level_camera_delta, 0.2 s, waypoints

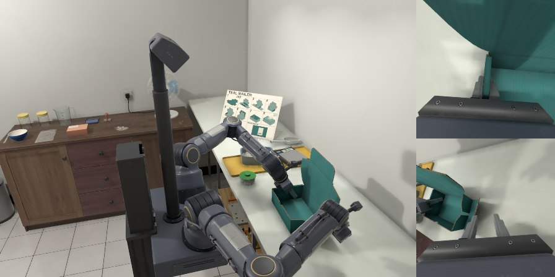R 414 796 880, 30 78 55, 48 37 -79, 36. L 373 909 1263, 53 84 9, 16 0 -99, 10. Base. Camera 935, -2 43 90, 100 4 0

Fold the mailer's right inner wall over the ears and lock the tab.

R507516493507515502500 L500509501500500498499 B500500500
